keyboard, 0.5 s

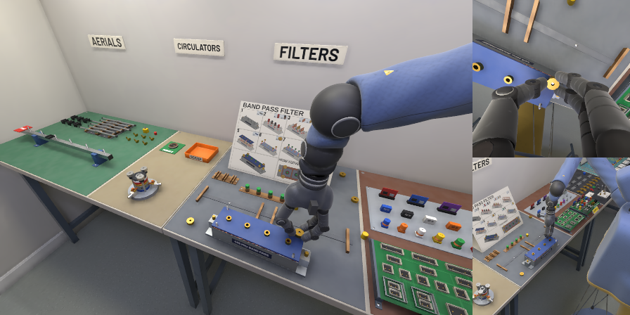R 169 491 358, -1 100 0, 100 1 -6, 11, tips 0 -18 176, 15 16 178, -15 16 178. Camera 577, 0 57 82, 100 0 0

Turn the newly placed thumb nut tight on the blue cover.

> d1 w2 e52 x11
